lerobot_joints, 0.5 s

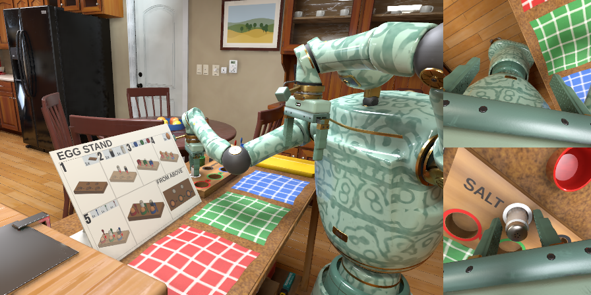R joints 83 -8 69 98 54 141 42, 467 -492 835, -3 1 -100, 0 -100 -1, 50. L joints 148 16 -92 112 164 -103 125, 348 13 1063, 0 0 -100, 0 -100 0, 110. Torso joints 193. Base. Camera 788 571 1252, -37 -89 -28, -93 37 4
{"right_j1.pos": 83.1, "right_j2.pos": -8.4, "right_j3.pos": 69.5, "right_j4.pos": 98.3, "right_j5.pos": 54.2, "right_j6.pos": 141.3, "right_j7.pos": 42.2, "right_grip.pos": 45, "left_j1.pos": 148.1, "left_j2.pos": 16.5, "left_j3.pos": -91.6, "left_j4.pos": 112.1, "left_j5.pos": 164.0, "left_j6.pos": -102.7, "left_j7.pos": 125.2, "left_grip.pos": 100, "t1.pos": 192.6, "forward.pos": 0.0, "left.pos": 0.0, "turn_left.pos": 0.0}

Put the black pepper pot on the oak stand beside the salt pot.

{"right_j1.pos": 90.3, "right_j2.pos": -8.5, "right_j3.pos": 70.3, "right_j4.pos": 98.6, "right_j5.pos": 46.6, "right_j6.pos": 141.3, "right_j7.pos": 39.5, "right_grip.pos": 51, "left_j1.pos": 148.1, "left_j2.pos": 16.5, "left_j3.pos": -91.6, "left_j4.pos": 112.1, "left_j5.pos": 164.0, "left_j6.pos": -102.7, "left_j7.pos": 125.2, "left_grip.pos": 100, "t1.pos": 192.7, "forward.pos": 0.0, "left.pos": 0.0, "turn_left.pos": 0.0}
